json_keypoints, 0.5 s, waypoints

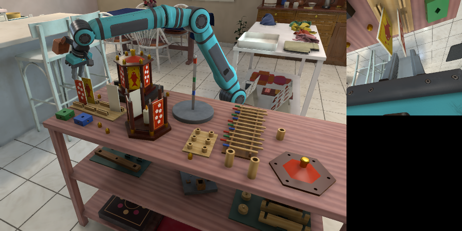R 717 -650 927, -5 -40 -91, 99 -13 0, 26. Camera 1522 172 1336, -79 -33 -51, -38 93 0
{"arm": {"points": [723.3, -601.5, 1036.6, 694.1, -647.1, 927.0, 739.6, -653.1, 927.0]}}

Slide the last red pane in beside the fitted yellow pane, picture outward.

{"arm": {"points": [723.5, -601.2, 989.3, 694.0, -646.7, 879.8, 739.5, -652.8, 879.7]}}
